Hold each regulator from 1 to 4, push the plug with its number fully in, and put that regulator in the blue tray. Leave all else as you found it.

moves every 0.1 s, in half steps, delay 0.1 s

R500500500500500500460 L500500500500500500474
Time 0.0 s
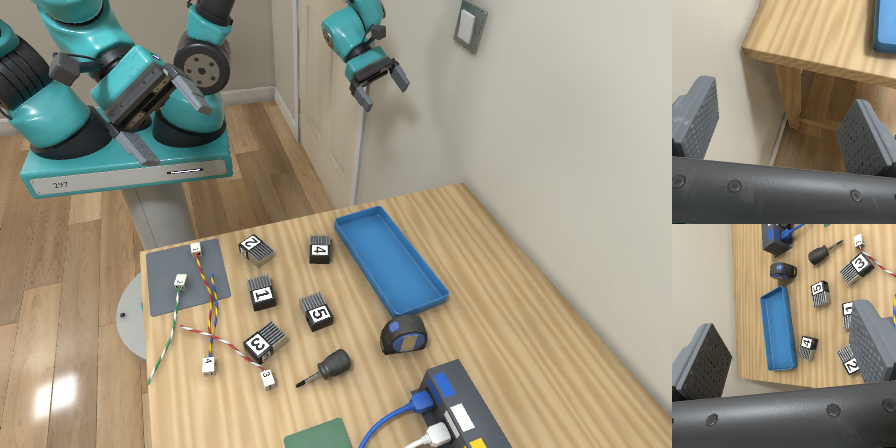C545 R451585372567551446427560466094 L537622477556548433418526449094

R500502500492490504460 L498500499509510494500
R500502503479476512460 L497502498522524487500
R499510504465462521461 L495504494535540479500
R500520507454450528500 L490506490546554472500
R499532512452442532500 L486506485551562468500
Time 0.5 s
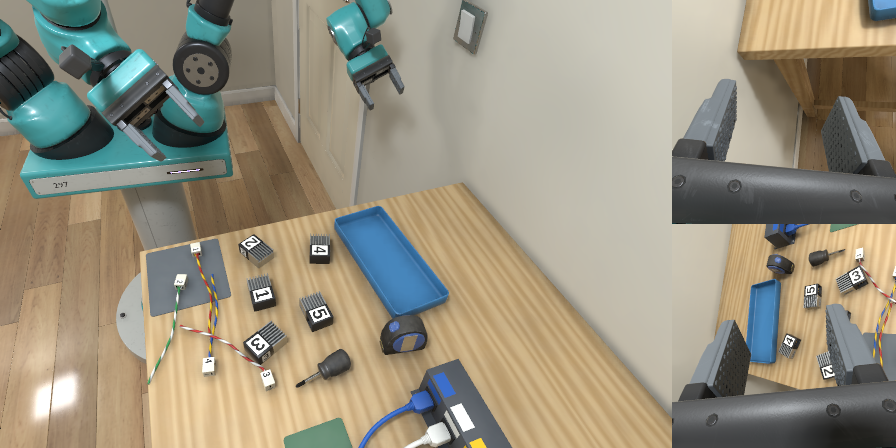C545 R451587373573549453433538436052 L536623476545557431414547482068

R497540515452438534500 L483508480551564465500
R494550515454438536500 L480508473549566464500
R491558518457438535500 L477508471544570463500
R489564519461440536500 L477508468540570462500
R489570519463440537500 L474510464537572463500
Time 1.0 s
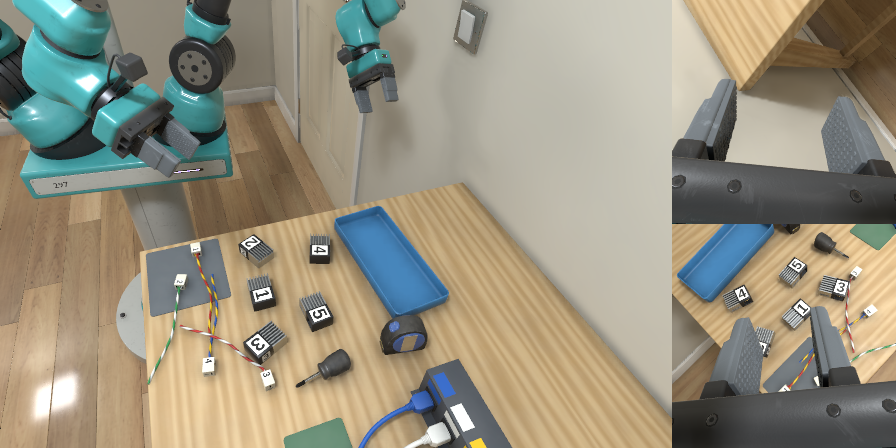C545 R450599377578557473473492404040 L531625470527572437441565548068

R489574522466438537500 L472510460533576462500
R487574521467438535500 L472508457528578461500
R486574519469436535500 L469510455526580462500
R486576519471436536500 L467510451523582462500
R487574518472436534500 L467510451519580464500
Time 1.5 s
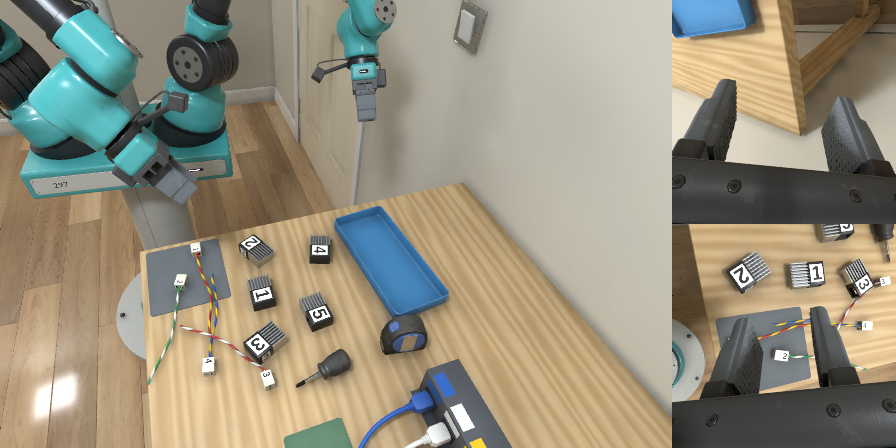C545 R446621383562578497544462418040 L523628457511583446524551583068

R487574518475436534500 L465510449518582466500
R485572514475436534500 L465510447515584466500
R486570512475434534500 L463510446512584467500
R487566511478434533500 L463510446511584468500
R487564511479432535500 L464510444509586467500
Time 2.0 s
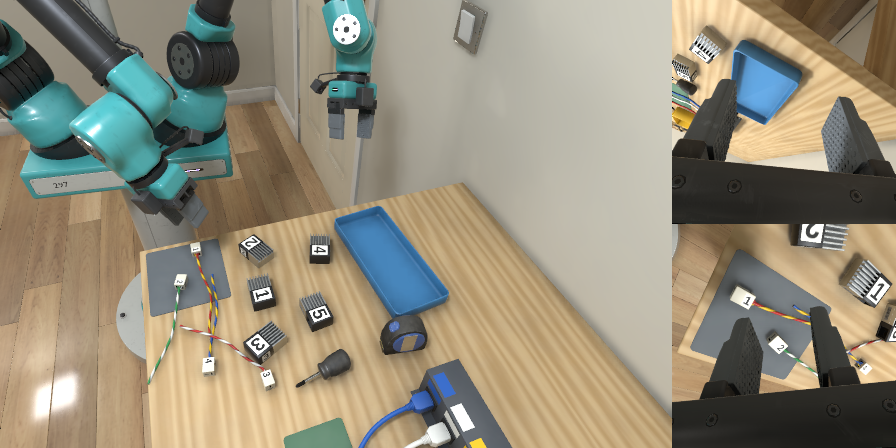C545 R442639386535593507588469465040 L514630444500588453585525547068

R490558507481434533500 L466510445508586469500
R490554503481432533500 L464510444508588469500
R492544501483442527500 L464512444507588470500
R494530501487456521500 L466510445506586472500
R497518500492474514500 L466510445506586472500
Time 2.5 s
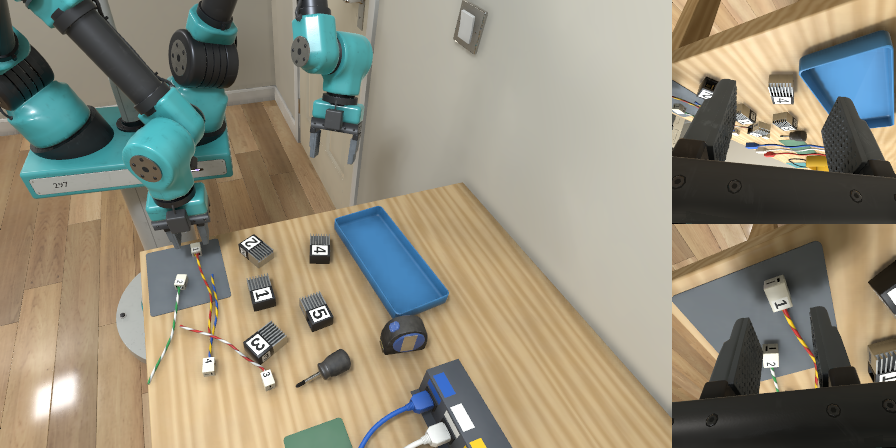C545 R440653388504600502597495525040 L505633428492593465595496468068

L466510445504586471500
L468510446504586471500
R500498500500500500500 L469510447504586471500
L472510450504586471500
L472508450504588471500
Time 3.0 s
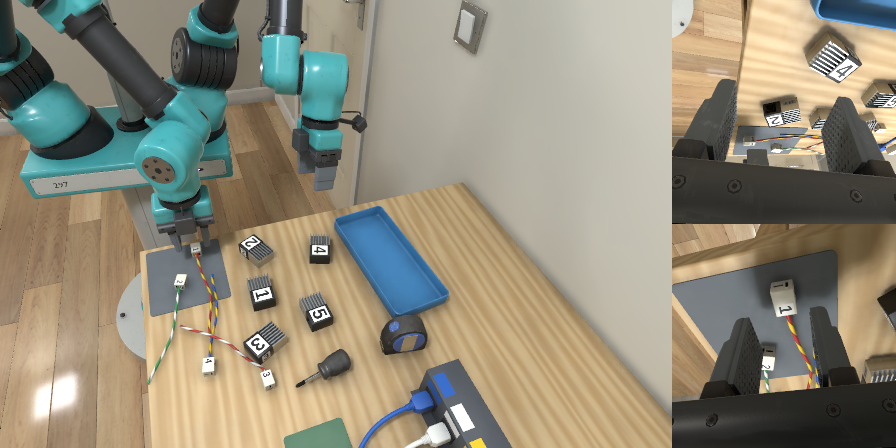C545 R439654388500600500595500533040 L496636413495597476537480409068

L474508451503588470500
L477508453501586468500
L479508457500588470500
L481504461499588472500
L484504468499586472500
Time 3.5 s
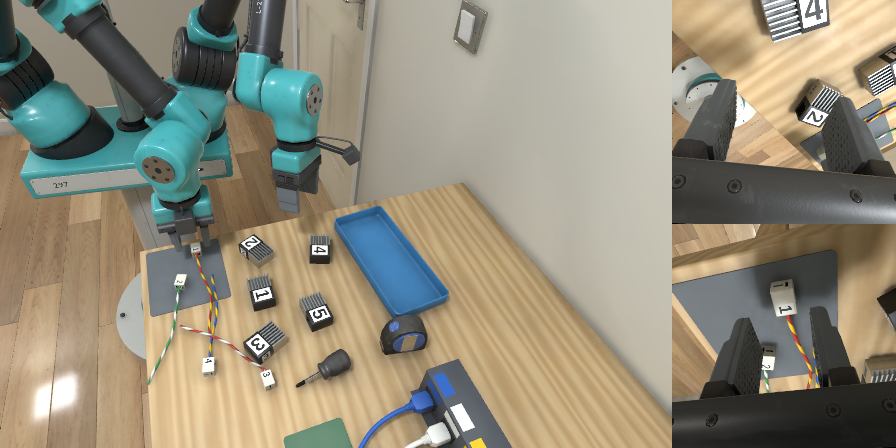C545 R439654388500600500595500532040 L489638400506598479445486418068

L487504473497588470500
L491502481495576476500
L497500490497558483500
L500500497498536489500
L501500498498514496500
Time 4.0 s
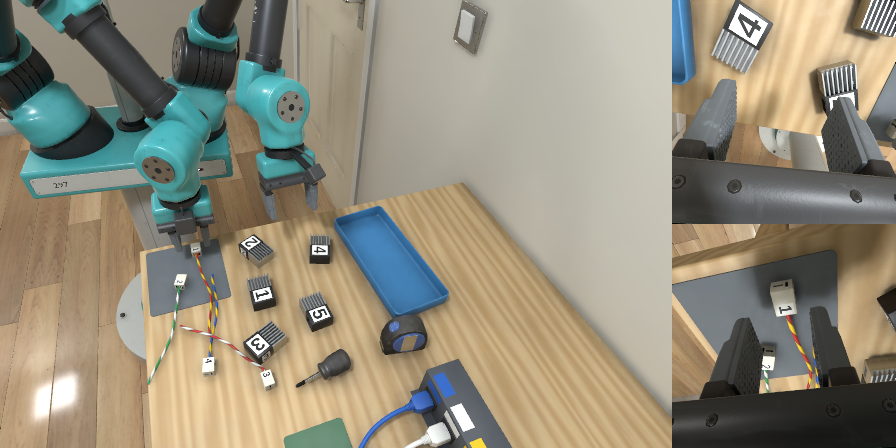C545 R439654388500600500595500532040 L487638395511595472407500464068

hold
hold
R501504498500500500496
R502520494
R506538489500500500492
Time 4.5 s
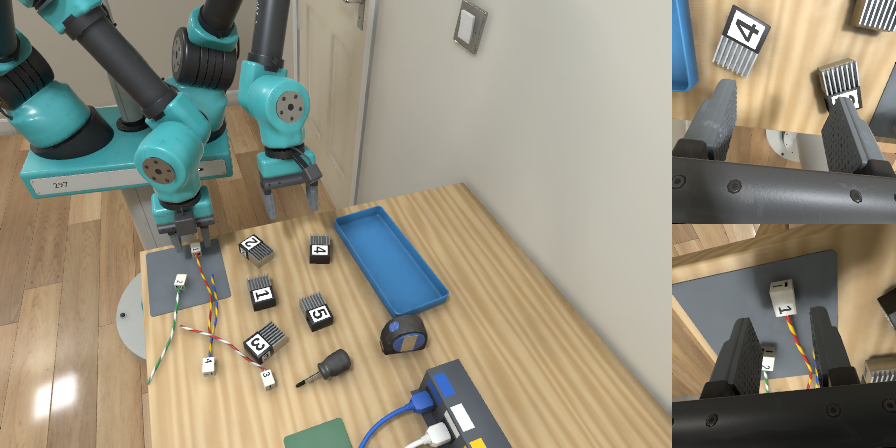C545 R440655387500600500595500532036 L487638395511595471406500467068

R506540489
R506532492
R504520495
R502514497
hold
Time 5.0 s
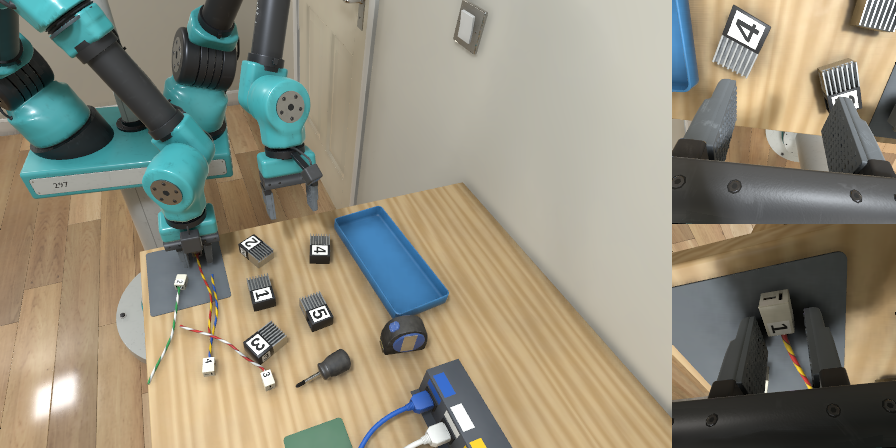C545 R441663385500600500595500532032 L487638395511595471406500467068

hold
R498500499500500500468
hold
R500500500
hold
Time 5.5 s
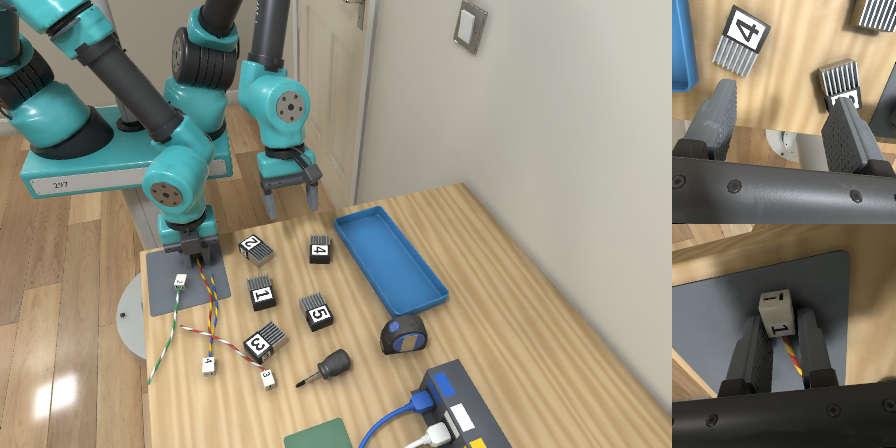C545 R441664385500600500595500532018 L487638395511595471406500467068

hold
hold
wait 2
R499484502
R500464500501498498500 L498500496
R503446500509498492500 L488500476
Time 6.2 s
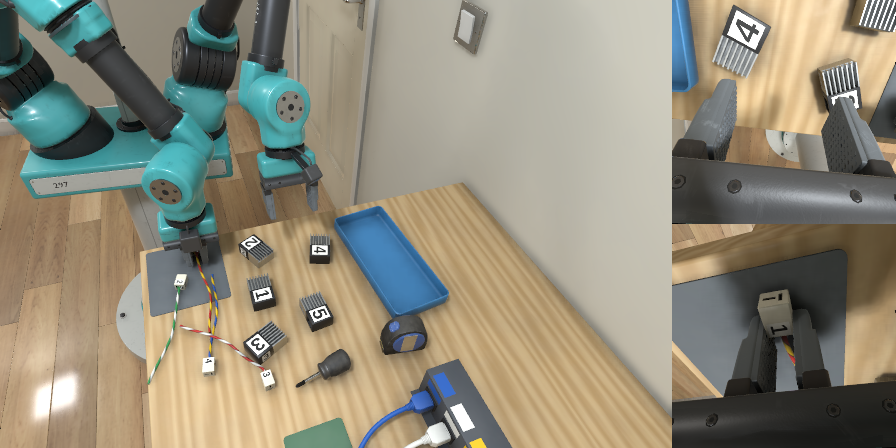C545 R441661385500600500595500532017 L487638395511595471406500467068

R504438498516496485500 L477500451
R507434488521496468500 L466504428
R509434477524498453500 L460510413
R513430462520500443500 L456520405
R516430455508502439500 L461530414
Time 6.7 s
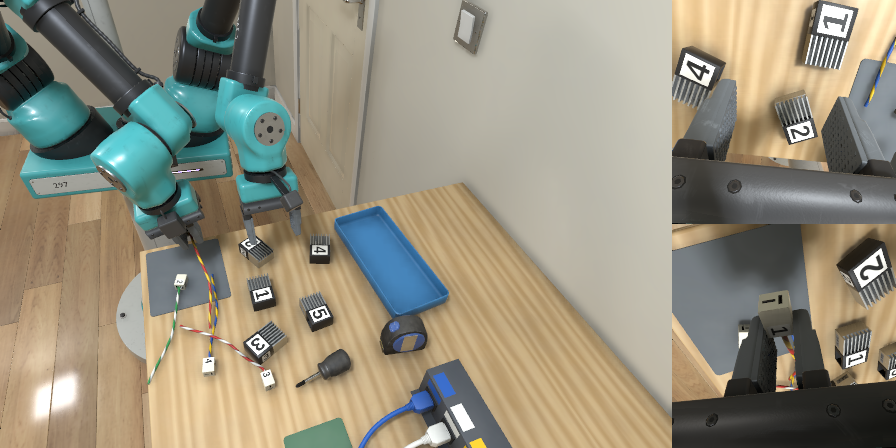C545 R443642381533593517587463532017 L478640376511595471406500467068

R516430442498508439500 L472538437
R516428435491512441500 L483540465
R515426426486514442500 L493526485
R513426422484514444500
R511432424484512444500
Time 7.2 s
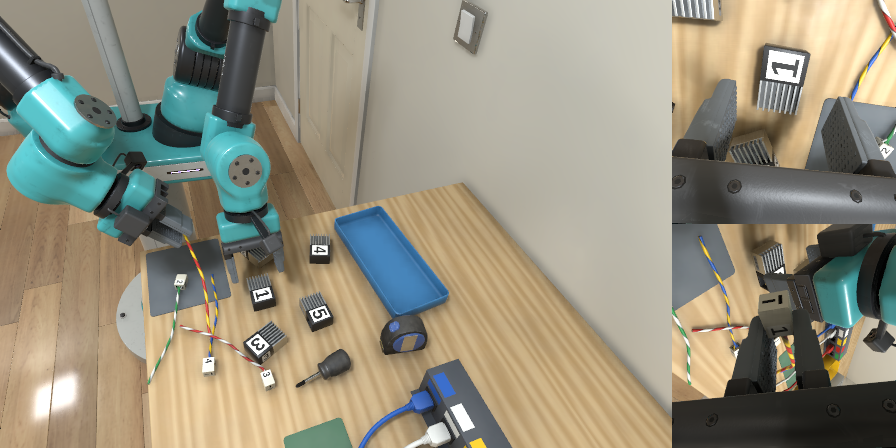C545 R447623363577564505560426530017 L473648366511595471406500467068

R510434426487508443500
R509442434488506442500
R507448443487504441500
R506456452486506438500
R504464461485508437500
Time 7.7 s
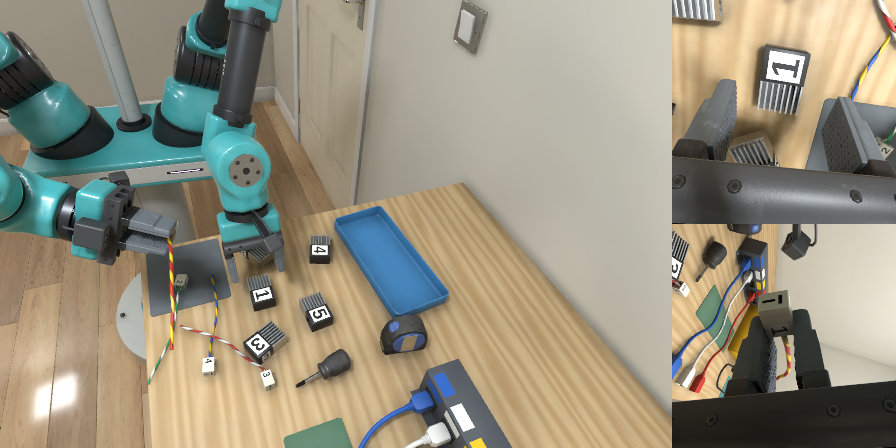C545 R450609348598521495522410537017 L473648366510595471406500467068

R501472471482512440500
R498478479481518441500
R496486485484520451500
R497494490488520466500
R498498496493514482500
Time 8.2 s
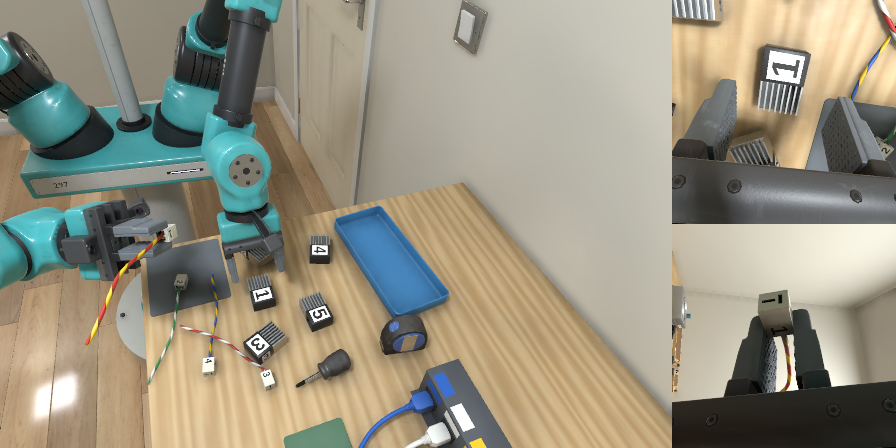C545 R450602342594472482484415551017 L473648366510595471406500467068

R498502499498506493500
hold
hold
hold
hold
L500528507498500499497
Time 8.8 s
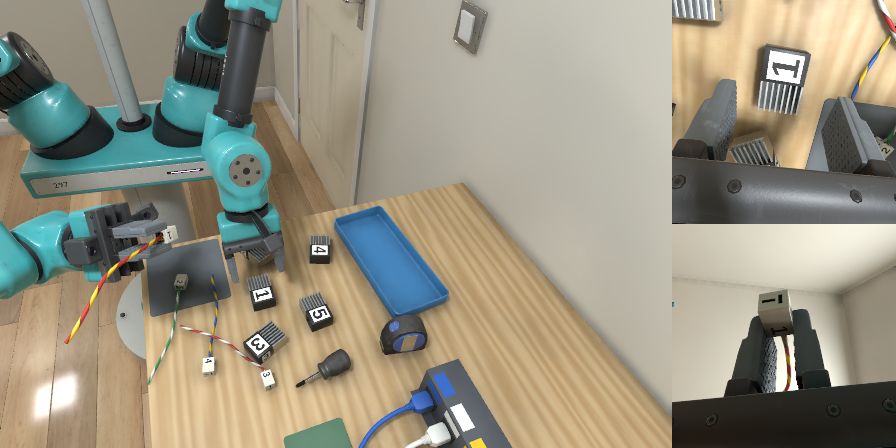C545 R449602341591466478482417553017 L473648366510595471406500467068

L498556513498500499494
L495558514
L496546512
L498532509
L499520504
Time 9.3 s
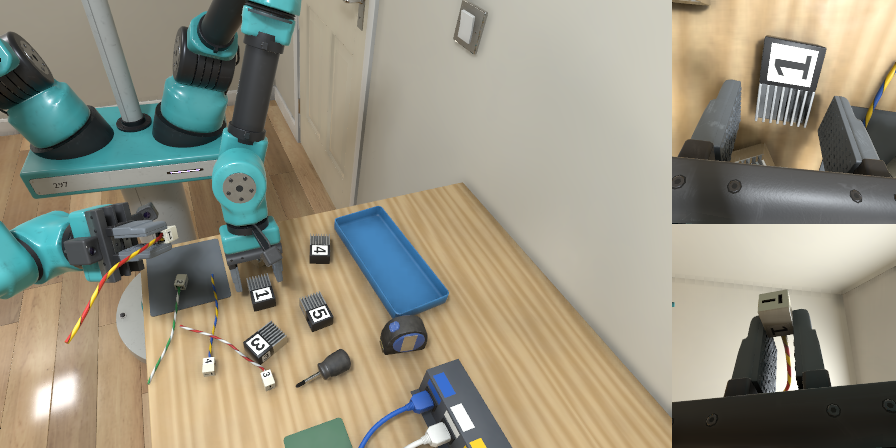C545 R449602341592466478482417553017 L473659369511595470406501467062

L499508502
hold
hold
L500500500500500500460
L500500500500500500460
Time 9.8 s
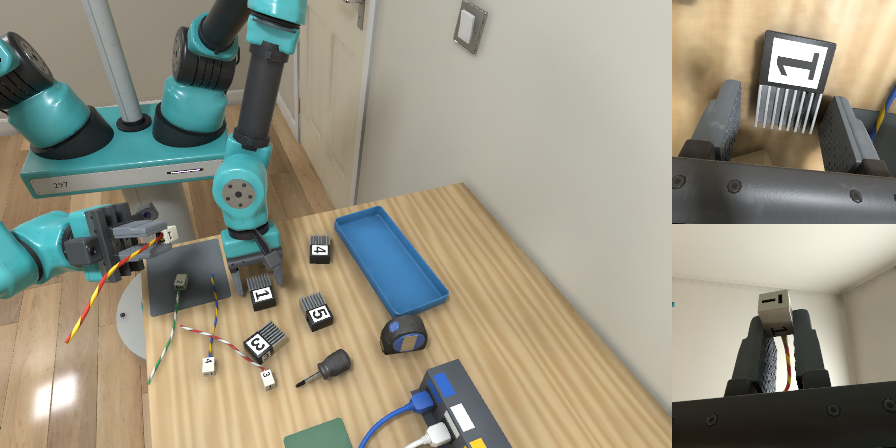C545 R450602341592466478482417553017 L473661369511595470406501467062

L500500500500500500460
L500500500500500500460
L500500500500500500460
hold
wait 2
R509488487499500494500 L500484500
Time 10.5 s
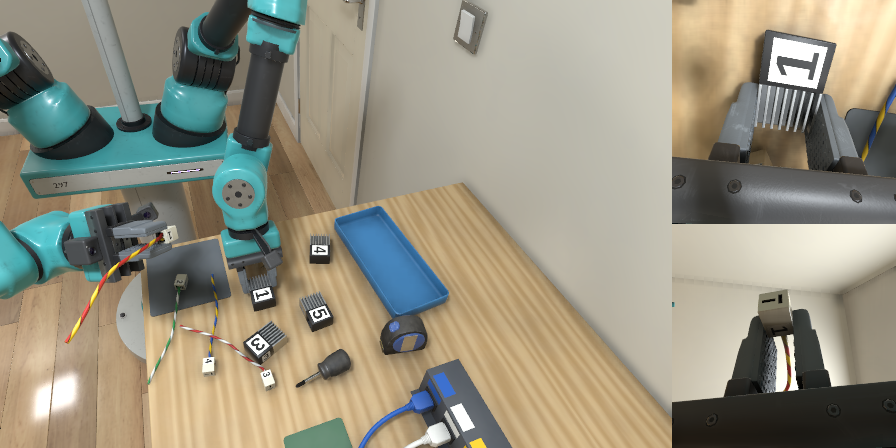C545 R450602341592466478482417553017 L473661369511595470406501467039

R519478477501500488500 L500468500
R527478480502500487500 L500456500500498503500
R531486488501502488500 L499454502502496507500
R522496501500502493500 L497460500504496511500
R512504511 L496468499508494513500
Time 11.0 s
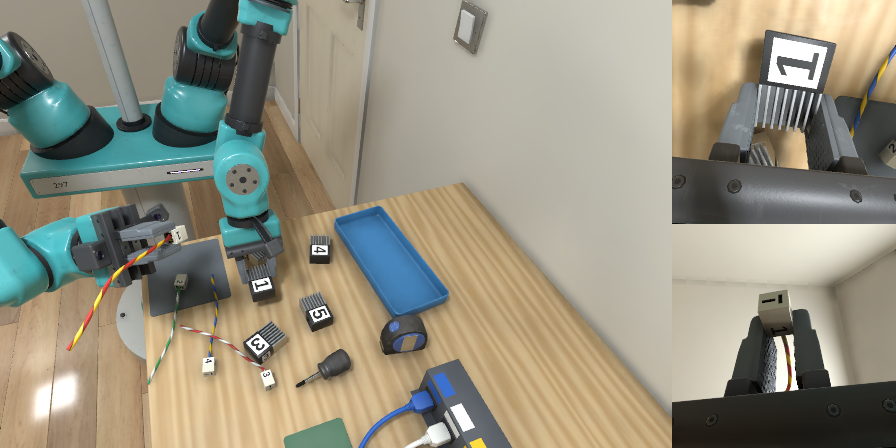C545 R456598337588458477475419553017 L473652370508596471406497465039

R503504510 L496472499508492513500
L496472499508492513500
L495470496507492515500
L491466496509492519500
L489460494510492520500
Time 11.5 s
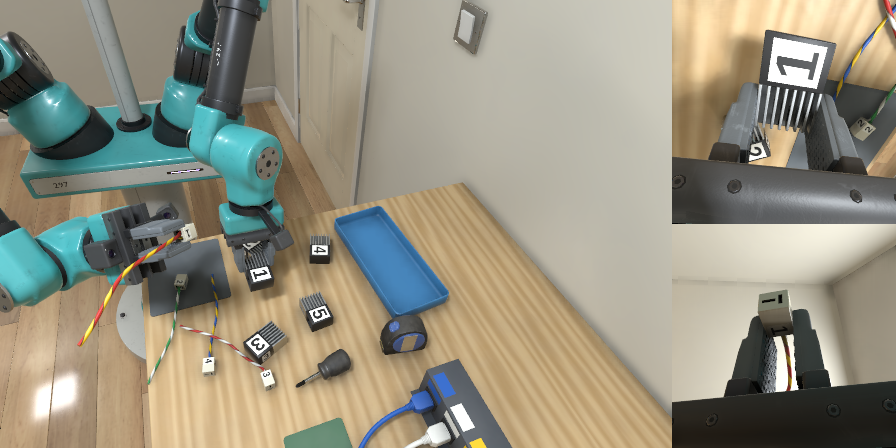C545 R456599339588458477475419553017 L472645369498597477409488459039

L484448491512488524500
L481438489513486529500
L477426483517484535500
L474410478521480543500
L467398473522476551500
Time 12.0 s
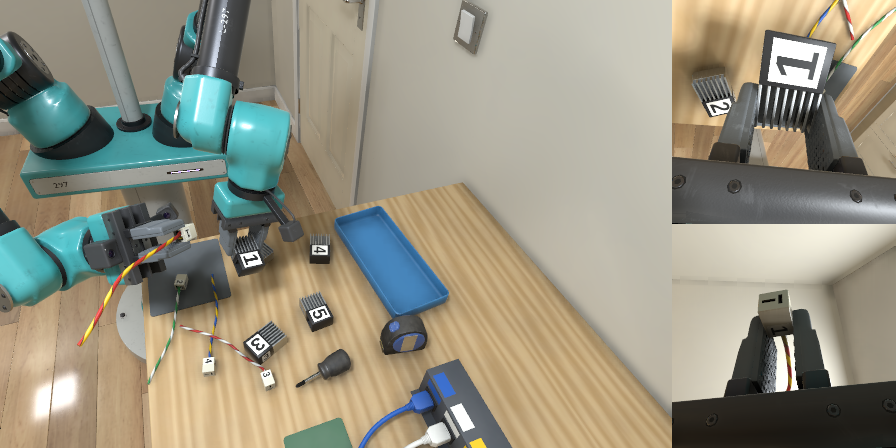C545 R456599339588458477475419553017 L467630367476596486420472447039

L466394472524474555500
L467404473526474556500
L472420477526474556500
L480440480524476552500
L487464488521480543500
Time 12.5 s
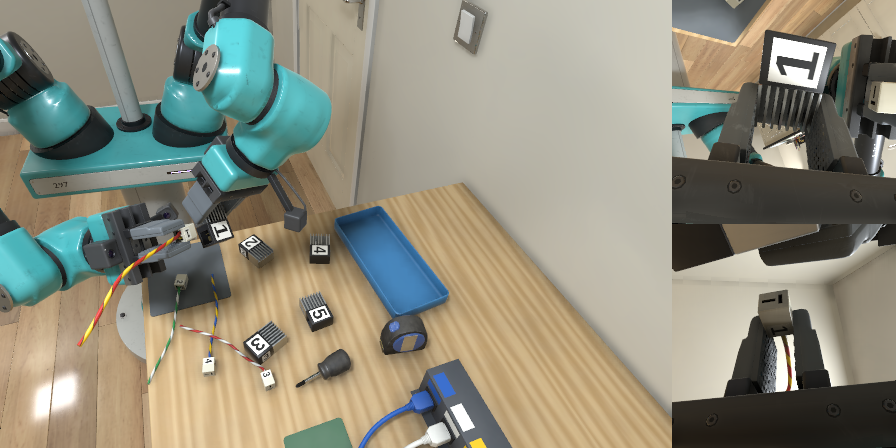C545 R456599339588458477475419553017 L457603360431573494458454422039

L496484495513486529500
L501494498507494515500
L503500500504498505500
hold
L500500500500500500500
